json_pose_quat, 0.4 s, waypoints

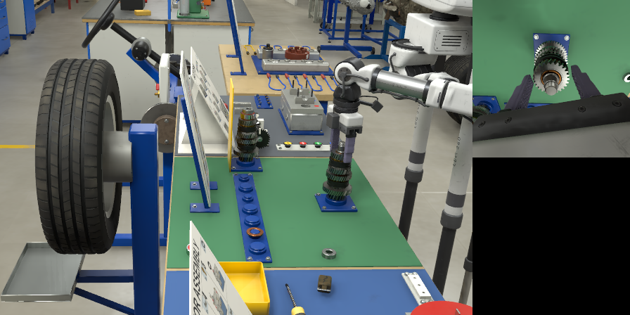R 467 167 154, 0 0 -100, -25 97 0, 66. Base. Camera 883 1626 748, -8 -92 -38, -100 8 4
{"arm": {"position": [0.467, 0.167, 0.154], "rotation": [0.001, 0.126, -0.992, -0.001], "gripper": 0.066}, "base": [0.000, 0.000, 0.000]}

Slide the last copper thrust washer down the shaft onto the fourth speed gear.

{"arm": {"position": [0.482, 0.178, 0.194], "rotation": [0.025, 0.172, -0.985, 0.004]}}
